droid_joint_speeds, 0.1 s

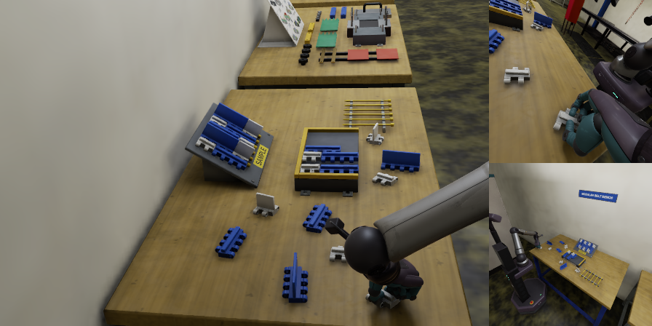R joints -65 41 -47 95 3 84 154, 421 124 8, 15 -14 -98, -68 -73 0, 0, tips 18 36 105, 20 58 107, 6 43 70, -10 40 63, -21 40 56. Torso joints 530. Base. Camera 471 1023 766, 20 -87 -45, -98 -18 -8

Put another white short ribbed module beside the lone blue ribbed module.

[0.00, 0.00, 0.00, 0.00, 0.00, 0.00, 0.00, 1.00, -0.010, -0.049, 0.022, -0.009, 0.039, 0.022, 0.000, 0.000, -0.014, 0.000, 0.000, 0.000, -0.004, -0.001, -0.016, 0.000, 0.000, 0.000, 0.00]
